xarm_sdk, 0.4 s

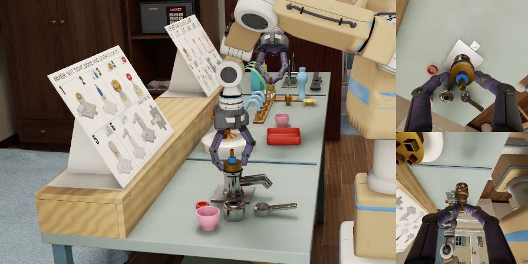R 339 -164 242, 0 58 -82, -100 0 0, 1, tips 0 -9 145, 0 9 146. L 403 147 92, 2 -1 -100, -78 -63 -1, 48, tips 0 32 146, 0 -32 147. Base. Camera 150 1428 589, 24 -92 -30, -97 -24 -5
right.set_servo_cartesian([338.9, -163.8, 241.9, -179.8, 35.2, -90.2])
right.set_gripper_position(5)
right.move_thumb(0.0, -8.8, 144.9)
right.move_index(0.0, 8.5, 145.6)
left.set_servo_cartesian([402.9, 146.6, 92.1, -179.7, -1.1, -51.3])
left.set_gripper_position(322)
left.move_thumb(0.0, 32.2, 145.8)
left.move_index(0.0, -32.2, 146.5)
base.move(0.0, 0.0, 0.0)

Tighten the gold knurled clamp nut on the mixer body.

right.set_servo_cartesian([339.1, -164.5, 241.8, -179.8, 35.2, -90.2])
right.set_gripper_position(0)
right.move_thumb(0.0, 20.2, 126.5)
right.move_index(0.0, -37.3, 105.8)
left.set_servo_cartesian([403.5, 146.1, 91.7, -179.7, -0.9, -3.8])
left.set_gripper_position(328)
left.move_thumb(0.0, 32.3, 145.7)
left.move_index(0.0, -33.0, 146.6)
base.move(0.0, 0.1, 0.0)
